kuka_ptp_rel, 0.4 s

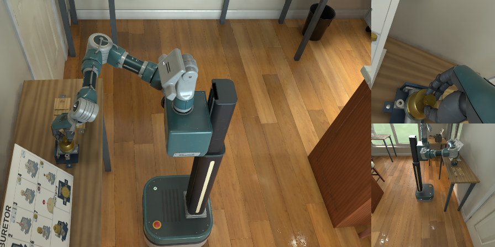R joints 105 26 -90 114 69 -99 105, 502 7 981, -1 3 -100, 94 -33 -2, 15, tips 14 32 124, 24 63 126, 6 61 124, -10 42 56, -22 42 51. Torso joints 591. Base. Camera 217 815 2193, -13 -58 -81, -99 9 9

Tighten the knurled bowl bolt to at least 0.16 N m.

PTP_REL {A1 5.41, A2 -4.63, A3 -6.14, A4 -4.59, A5 7.80, A6 -2.27, A7 13.91}
GRIP(20.9)
SET_thumb({thumb_x -1.5, thumb_y -7.9, thumb_z 1.0})
SET_index({index_x 0.4, index_y 6.6, index_z 1.2})
SET_middle({middle_x 0.0, middle_y 5.8, middle_z 1.5})
SET_ring({ring_x 0.3, ring_y -1.1, ring_z 0.1})
